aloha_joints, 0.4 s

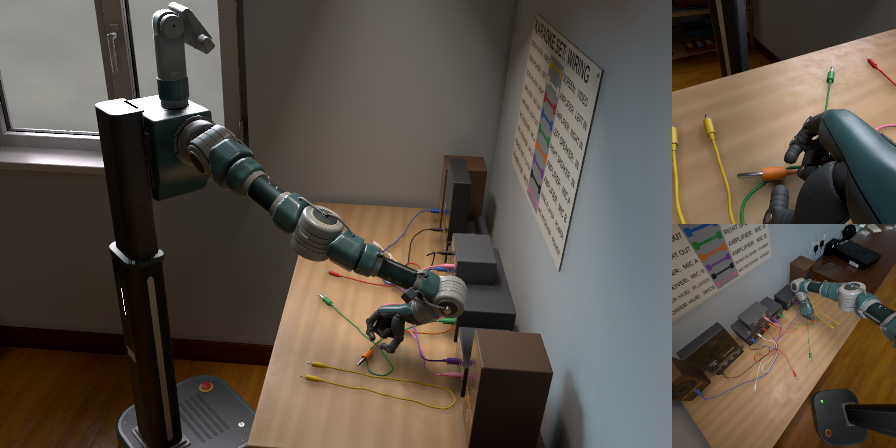R joints 21 71 -33 32 101 -114 -121, 202 -611 826, -50 7 -87, 13 99 0, 13, tips 17 27 106, 18 67 108, 7 44 74, -10 40 66, -21 39 59. Torso joints 709. Base. Camera -663 -1443 1767, 58 67 -46, 76 -65 2
[0.365, 1.244, -0.578, 0.552, 1.768, -1.992, -2.120, 0.13, 0.017, 0.027, 0.106, 0.018, 0.067, 0.108, 0.007, 0.044, 0.074, -0.010, 0.040, 0.066, -0.021, 0.039, 0.059, 0.709, 0.000, 0.000, 0.000]

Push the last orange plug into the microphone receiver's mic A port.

[0.322, 1.262, -0.638, 0.785, 1.639, -1.952, -2.295, 0.14, 0.017, 0.027, 0.106, 0.017, 0.067, 0.108, 0.007, 0.044, 0.074, -0.010, 0.040, 0.065, -0.021, 0.039, 0.059, 0.709, 0.000, 0.000, 0.000]
